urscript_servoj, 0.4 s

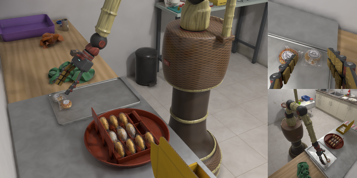R joints -2 35 41 78 -2 -21 165, 805 38 77, 72 5 -70, 26 -94 21, 73. Torso joints 341. Base. Camera 980 1226 778, -36 -77 -53, -90 43 -1
servoj([-0.0431, 0.6096, 0.7186, 1.3676, -0.0410, -0.3612, 2.8762])
rq_move(114)
set_torso([0.341])
set_base([0.000, 0.000, 0.0000])

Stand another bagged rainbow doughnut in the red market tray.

servoj([-0.0369, 0.6270, 0.7159, 1.3510, -0.0185, -0.3670, 2.9360])
set_base([0.000, 0.000, -0.0001])
